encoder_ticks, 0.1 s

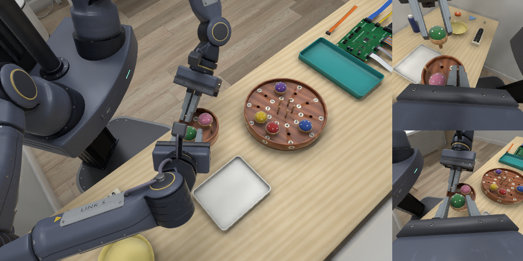R joints 59 76 83 93 141 -74 -75, 452 -139 195, -18 82 -55, 98 21 -1, 38. L joints -5 51 7 104 49 40 47, 415 -65 144, -15 -79 -59, -98 19 0, 4. Torso joints 529. Camera 611 -417 760, -22 45 -87, 95 29 -10
2714,2909,2987,3109,3656,1203,1193,38,1992,2630,2124,3237,2608,2500,2588,4,529

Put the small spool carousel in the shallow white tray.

2670,2922,2969,3100,3638,1236,1210,29,1974,2652,2096,3167,2542,2587,2616,0,529
